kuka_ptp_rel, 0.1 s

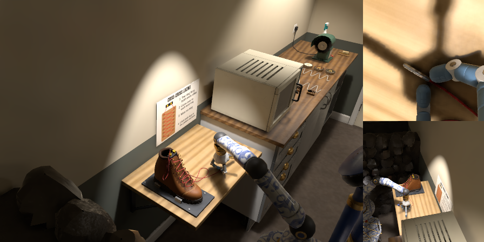R joints -6 44 -48 76 20 69 -111, 545 -255 806, -7 -21 -98, 29 93 -22, 81, tips 0 -111 126, 15 8 132, -15 9 132. Torso joints 327. Base. Camera 128 1117 2038, 38 -75 -54, -88 -48 5

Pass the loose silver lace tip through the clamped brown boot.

PTP_REL {A1 0.00, A2 0.04, A3 0.03, A4 0.04, A5 0.02, A6 -0.08, A7 0.01}
GRIP(81.2)
